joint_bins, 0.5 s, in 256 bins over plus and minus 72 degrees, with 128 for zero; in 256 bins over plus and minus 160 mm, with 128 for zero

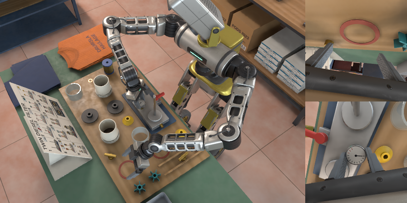R joints 97 40 -101 113 100 -74 135, 379 -100 93, -8 17 -98, 90 43 0, 42. L joints 87 31 -103 79 -111 39 -148, 632 101 62, 57 -30 -77, 48 88 0, 101. Torso joints 341. Base. Camera 849 550 1262, -37 -43 -82, -74 67 -2

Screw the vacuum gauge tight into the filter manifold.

130 130 126 134 122 133 165 79 128 128 128 128 128 128 128 234 129 128 128 128
